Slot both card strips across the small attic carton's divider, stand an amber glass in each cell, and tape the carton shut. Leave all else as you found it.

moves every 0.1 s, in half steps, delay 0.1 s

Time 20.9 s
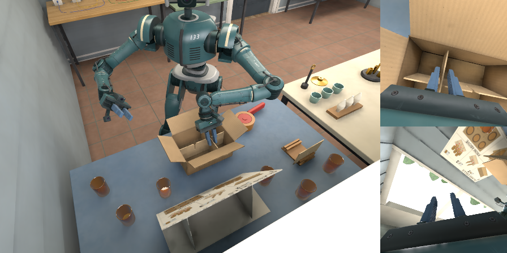C548 R433645391562488422556576532032e374665503 L519701402520591463412501453020e581648437

R448514524497486533500e478478521 L540442497500484500510
R444516524497486533500 L569452497500472500500
R444518524497486535500 L587462495500464500500
R444518524497484535500 L593464496500462500500
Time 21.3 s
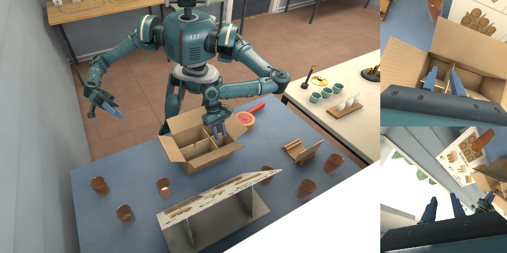C548 R423648396570502429533588535032e370660507 L530689402525591466419500441030e587642439

R442518525497484535500 L593464496500462498500
R442518525497486535500 L593468496500462498500
R442518525497486535500 L593474496500462500500
R442518525497484535500 L596478498502462500500
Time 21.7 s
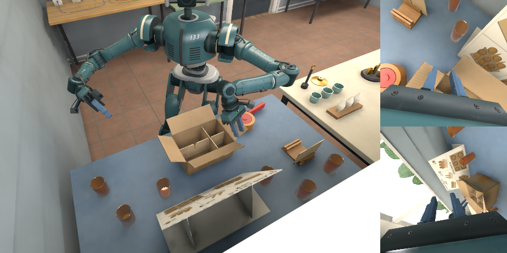C548 R410652401575520436505593535032e366655510 L549682401534591474439500421030e597639446

R442518525497484535500 L596484498500462500500
R442520525498486537500 L596490498500462498500
R442522525500486537500 L598496497500464498500
R442524523499486535500 L597498495500464498500
